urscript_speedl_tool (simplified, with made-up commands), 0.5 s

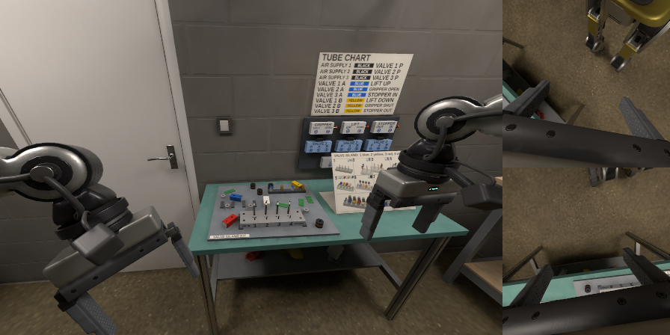R 279 246 245, 0 100 0, -99 0 -15, 110. L -144 278 144, 36 92 -14, -80 22 -56, 110. Base. Head -8 25. Camera 1376, 0 42 91, 100 0 0

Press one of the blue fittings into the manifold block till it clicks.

right: speedl(in_tool([0.000, 0.000, 0.000, 0.00, 0.00, 0.00]), a=5)
right: rq_move(0)
left: speedl(in_tool([-0.098, 0.095, -0.020, -0.42, -0.41, 0.65]), a=5)
left: rq_move(0)
set_base([0.000, 0.000, 0.000])
set_head([0.00, 0.00])
